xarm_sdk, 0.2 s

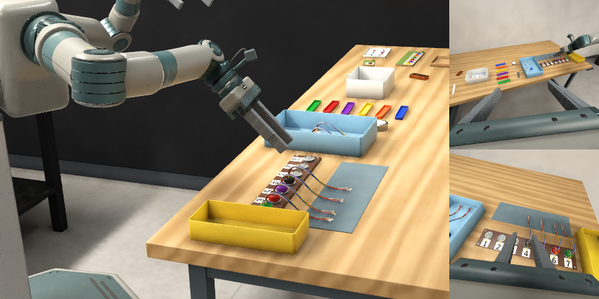R 433 -650 900, 46 -50 -73, -74 -68 0, 40. L 564 -4 1121, 27 -80 -54, -92 -38 11, 128. Camera -455 -1968 1492, 45 82 -35, 86 -50 -5
right.set_servo_cartesian([432.5, -649.6, 900.5, -179.7, -43.1, -47.6])
right.set_gripper_position(266)
left.set_servo_cartesian([563.6, -4.0, 1121.3, 168.1, -56.8, -57.3])
left.set_gripper_position(850)

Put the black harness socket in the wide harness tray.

right.set_servo_cartesian([424.1, -669.5, 863.1, -179.7, -43.1, -47.2])
left.set_servo_cartesian([564.2, -4.0, 1121.0, 168.2, -56.9, -57.3])
